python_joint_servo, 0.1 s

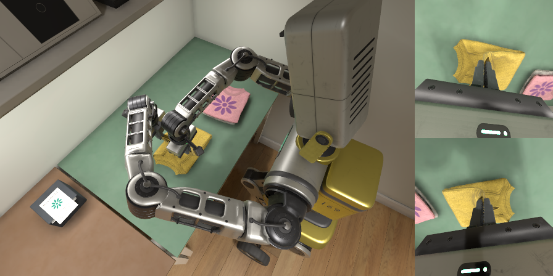R joints 104 -9 -101 74 -75 89 -101, 402 94 893, 0 -13 -99, -2 99 -13, 3. L joints 103 23 -106 74 -71 78 49, 531 96 894, 0 -12 -99, 2 -99 12, 4. Torso joints 319. Base. Camera 135 359 1595, 28 -43 -86, -85 -52 -2
right.servo_j([1.807, -0.152, -1.762, 1.293, -1.306, 1.547, -1.764])
right.gripper.move(0.003)
left.servo_j([1.799, 0.408, -1.850, 1.296, -1.239, 1.359, 0.852])
left.gripper.move(0.004)
torso.move(0.319)
base.move(0.000, 0.000, 0.000)

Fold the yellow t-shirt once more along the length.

right.servo_j([1.787, -0.195, -1.801, 1.253, -1.310, 1.519, -1.765])
left.servo_j([1.766, 0.442, -1.858, 1.314, -1.254, 1.321, 0.832])
left.gripper.move(0.006)
